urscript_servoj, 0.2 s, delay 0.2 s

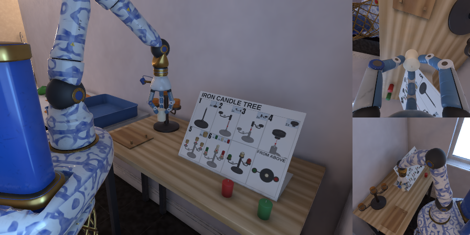R joints 17 12 -31 124 8 45 -3, 320 -272 196, 0 0 -100, 63 -77 0, 33, tips 0 -24 146, 22 13 146, -20 12 146. Torso joints 584. Base. Camera -545 -432 511, 92 10 -37, 11 -99 1
servoj([0.2991, 0.2062, -0.5403, 2.1587, 0.1443, 0.7905, -0.0463])
rq_move(196)
set_thumb([0.000, -0.024, 0.146])
set_index([0.022, 0.013, 0.146])
set_middle([-0.020, 0.012, 0.146])
set_torso([0.584])
set_base([0.000, 0.000, 0.0000])

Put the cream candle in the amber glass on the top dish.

servoj([0.2052, 0.2922, -0.4920, 1.8128, 0.1591, 1.0560, 0.1446])
rq_move(223)
set_thumb([0.000, -0.016, 0.143])
set_index([0.013, 0.007, 0.142])
set_middle([-0.010, 0.006, 0.142])
